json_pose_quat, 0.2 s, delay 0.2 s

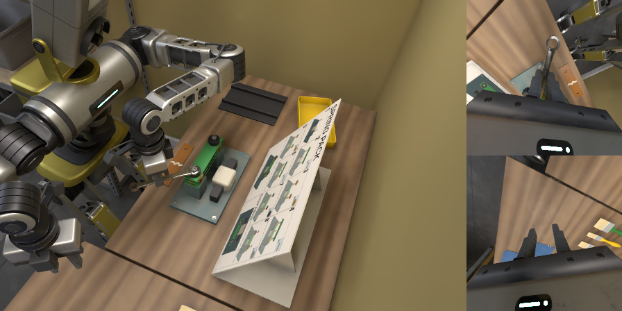R 287 -353 166, 0 0 -100, 77 64 0, 32. L 302 -84 123, 1 -1 -100, -74 67 -1, 12. Base. Camera 677 -447 823, -27 57 -78, 89 46 2
{"right": {"position": [0.287, -0.353, 0.166], "rotation": [0.001, -0.425, -0.905, -0.002], "gripper": 0.032}, "left": {"position": [0.302, -0.084, 0.123], "rotation": [0.002, -0.408, 0.913, -0.005], "gripper": 0.012}, "base": [0.000, 0.000, 0.000]}

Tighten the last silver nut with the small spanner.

{"right": {"position": [0.286, -0.353, 0.166]}, "left": {"position": [0.276, -0.048, 0.124], "rotation": [-0.001, -0.181, 0.984, -0.001], "gripper": 0.000}}
